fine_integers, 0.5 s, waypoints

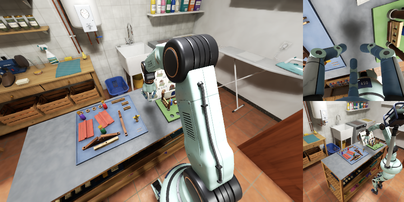R 514 -76 147, 0 -1 -100, -76 -64 1, 34, tips 0 -25 147, 21 12 146, -22 13 146. Base. Camera 41 171 684, 60 -33 -73, -48 -87 0
51429,-7552,14745,28408,-13212,-7,3405,0,-2520,14674,2125,1248,14647,-2174,1279,14645,0,0,0

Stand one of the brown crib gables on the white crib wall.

51001,8919,13078,31052,-4971,-95,3371,0,-2524,14670,2130,1259,14642,-2181,1292,14640,-3,8,1
